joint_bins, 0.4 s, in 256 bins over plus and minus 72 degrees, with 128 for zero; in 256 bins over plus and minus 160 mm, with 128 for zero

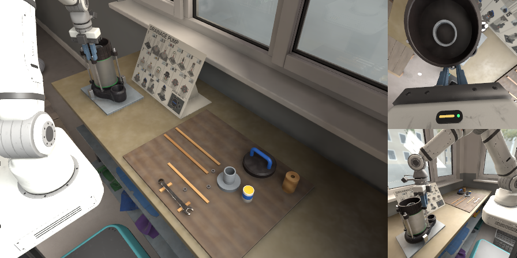R joints -50 33 93 0 54 9, 432 437 237, 0 1 -100, 64 -77 0, 18. Torso joints 563. Base. Camera 45 -650 809, 49 55 -68, 74 -67 -1

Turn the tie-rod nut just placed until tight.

128 128 128 127 128 84 20 128 128 128 128
